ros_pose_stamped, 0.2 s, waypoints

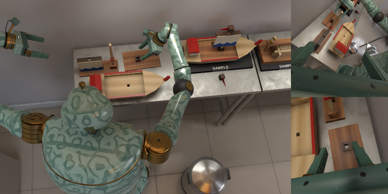R 599 -102 954, -20 58 -79, 95 31 -1, 56. L 421 301 1190, 24 -78 -57, -78 -51 36, 110. Base. Camera -173 -206 2342, 36 3 -93, 15 -99 2
right_pose: {position: {x: 0.5992, y: -0.1016, z: 0.9544}, orientation: {x: -0.556, y: -0.765, z: -0.185, w: 0.267}}
right_gripper: {position: 0.0563}
left_pose: {position: {x: 0.4213, y: 0.3013, z: 1.1898}, orientation: {x: 0.813, y: -0.351, z: 0.302, w: 0.352}}
left_gripper: {position: 0.1100}
base: {forward: 0.0000, left: 0.0000, turn_left: 0.000}

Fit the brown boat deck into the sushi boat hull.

right_pose: {position: {x: 0.6132, y: -0.1083, z: 0.9314}, orientation: {x: -0.555, y: -0.766, z: -0.188, w: 0.264}}
left_pose: {position: {x: 0.4209, y: 0.3014, z: 1.1900}, orientation: {x: 0.813, y: -0.352, z: 0.302, w: 0.352}}
base: {forward: 0.0003, left: -0.0005, turn_left: 0.001}
